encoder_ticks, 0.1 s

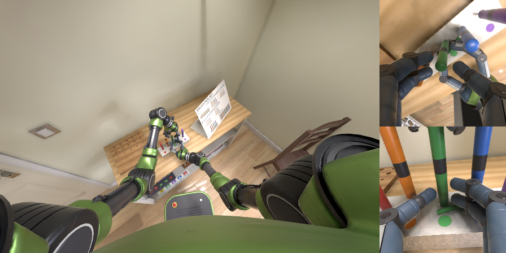R joints -19 1 55 112 -54 -36, 535 44 66, 88 46 -11, 46 -89 0, 18, tips 0 -17 144, 12 18 146, -12 18 146. L joints -14 18 84 36 -102 94, 548 49 150, 2 8 -100, -30 -95 -8, 25, tips 0 22 146, 12 -21 146, -12 -20 146. Torso joints 747. Base. Camera 103 -11 939, 53 -8 -84, -15 -99 0
1831,2059,2669,3324,1436,1638,18,0,-17,144,12,18,146,-12,18,146,1886,2257,3000,2458,892,3123,25,0,22,146,12,-21,146,-12,-20,146,747,0,0,2048

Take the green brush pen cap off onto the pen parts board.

1829,2077,2647,3328,1436,1633,22,0,-20,145,12,19,146,-12,19,146,1884,2255,2984,2456,908,3113,26,0,22,146,12,-21,146,-12,-21,146,747,0,0,2048
